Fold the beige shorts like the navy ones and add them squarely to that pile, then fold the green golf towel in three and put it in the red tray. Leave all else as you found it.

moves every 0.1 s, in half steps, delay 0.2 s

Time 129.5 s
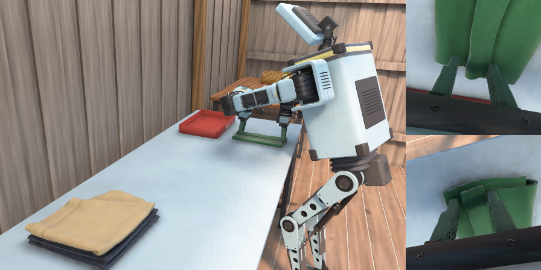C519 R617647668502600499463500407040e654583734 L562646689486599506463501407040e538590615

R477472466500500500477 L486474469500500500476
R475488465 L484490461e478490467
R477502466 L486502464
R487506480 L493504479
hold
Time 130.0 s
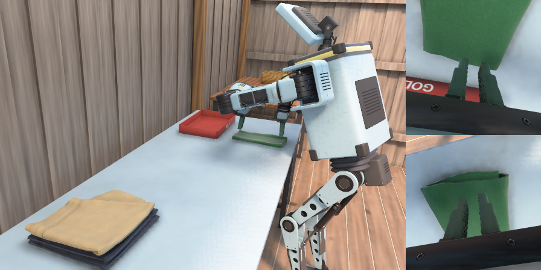C519 R611642660503600499463500407016e644582729 L559641681486599506463501407016e533587607

hold
R500500500
hold
R500500500500506500500 L500500500498506499500
R501500503500512500505 L501500503498512499504
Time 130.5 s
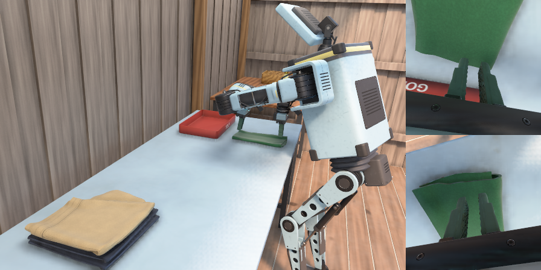C519 R611643659502600499463500407016e644582728 L558641680486599506463501407016e533587607

R501500503500520500500 L500500504498520499500
R503500504499526502505 L500500504499528497504
R503500504499532502500 L500500504497532496500
R503500504499536502504 L501500507497534496504
R502500505501536503500 L501500507497536496500
